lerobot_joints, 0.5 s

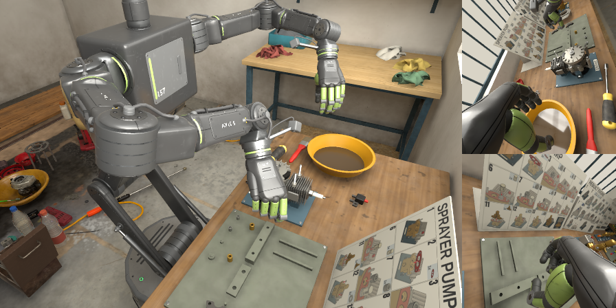R joints 96 34 -108 110 58 -96 124, 488 -178 953, 0 -2 -100, 70 -71 1, 17, tips 17 25 106, 17 69 107, 6 44 74, -10 40 66, -21 39 60. L joints 99 64 -98 97 114 -58 -35, 490 252 1032, 0 0 -100, -46 89 0, 59, tips 14 -10 124, 21 -84 125, 4 -84 125, -13 -83 121, -28 -85 109. Torso joints 447. Base. Camera 627 -635 1476, -37 71 -60, 89 45 -2
{"right_j1.pos": 95.9, "right_j2.pos": 33.8, "right_j3.pos": -108.3, "right_j4.pos": 110.3, "right_j5.pos": 58.1, "right_j6.pos": -95.9, "right_j7.pos": 124.1, "right_grip.pos": 17, "right_thumb_x.pos": 17.0, "right_thumb_y.pos": 24.6, "right_thumb_z.pos": 105.9, "right_index_x.pos": 17.1, "right_index_y.pos": 68.9, "right_index_z.pos": 107.5, "right_middle_x.pos": 6.4, "right_middle_y.pos": 43.9, "right_middle_z.pos": 74.0, "right_ring_x.pos": -9.7, "right_ring_y.pos": 39.7, "right_ring_z.pos": 66.4, "right_little_x.pos": -21.1, "right_little_y.pos": 39.1, "right_little_z.pos": 59.8, "left_j1.pos": 99.5, "left_j2.pos": 63.8, "left_j3.pos": -98.3, "left_j4.pos": 97.4, "left_j5.pos": 114.5, "left_j6.pos": -57.7, "left_j7.pos": -35.1, "left_grip.pos": 61, "left_thumb_x.pos": 14.5, "left_thumb_y.pos": -10.0, "left_thumb_z.pos": 124.5, "left_index_x.pos": 20.8, "left_index_y.pos": -83.5, "left_index_z.pos": 125.2, "left_middle_x.pos": 3.7, "left_middle_y.pos": -83.8, "left_middle_z.pos": 125.3, "left_ring_x.pos": -12.8, "left_ring_y.pos": -83.2, "left_ring_z.pos": 121.1, "left_little_x.pos": -27.7, "left_little_y.pos": -85.3, "left_little_z.pos": 109.1, "t1.pos": 446.8, "forward.pos": 0.0, "left.pos": 0.0, "turn_left.pos": 0.0}

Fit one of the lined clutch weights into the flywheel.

{"right_j1.pos": 93.7, "right_j2.pos": 44.3, "right_j3.pos": -112.7, "right_j4.pos": 100.0, "right_j5.pos": 53.5, "right_j6.pos": -86.9, "right_j7.pos": 117.9, "right_grip.pos": 17, "right_thumb_x.pos": 17.0, "right_thumb_y.pos": 24.4, "right_thumb_z.pos": 106.0, "right_index_x.pos": 17.1, "right_index_y.pos": 69.1, "right_index_z.pos": 107.6, "right_middle_x.pos": 6.4, "right_middle_y.pos": 43.9, "right_middle_z.pos": 74.1, "right_ring_x.pos": -9.8, "right_ring_y.pos": 40.0, "right_ring_z.pos": 65.9, "right_little_x.pos": -20.9, "right_little_y.pos": 39.4, "right_little_z.pos": 59.7, "left_j1.pos": 99.5, "left_j2.pos": 63.8, "left_j3.pos": -98.2, "left_j4.pos": 97.4, "left_j5.pos": 114.5, "left_j6.pos": -57.8, "left_j7.pos": -35.1, "left_grip.pos": 61, "left_thumb_x.pos": 14.5, "left_thumb_y.pos": -10.1, "left_thumb_z.pos": 124.5, "left_index_x.pos": 20.4, "left_index_y.pos": -83.1, "left_index_z.pos": 125.3, "left_middle_x.pos": 3.7, "left_middle_y.pos": -83.6, "left_middle_z.pos": 125.3, "left_ring_x.pos": -12.8, "left_ring_y.pos": -84.1, "left_ring_z.pos": 121.1, "left_little_x.pos": -27.6, "left_little_y.pos": -85.3, "left_little_z.pos": 109.1, "t1.pos": 445.5, "forward.pos": 0.0, "left.pos": 0.0, "turn_left.pos": 0.0}
